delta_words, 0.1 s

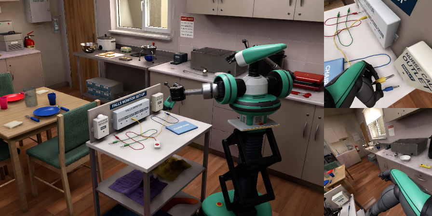R 524 540 2389, -79 61 0, -3 -4 100, 96, tips 15 -12 123, 21 106 124, 4 106 125, -13 107 122, -28 104 102. L 49 919 2329, -1 81 59, 61 -46 64, 2, tips 17 -34 106, 18 -57 108, 7 -45 63, -10 -43 56, -22 -42 51. Base. Camera 998, 0 37 93, 100 -1 0

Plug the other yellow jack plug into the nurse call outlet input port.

R near 1t500500500 L down 9 away 17 tipaway 2 ccw 6 tipright 2 close 2t501494497i501507496m500500500r500500500l500500500 B500500500
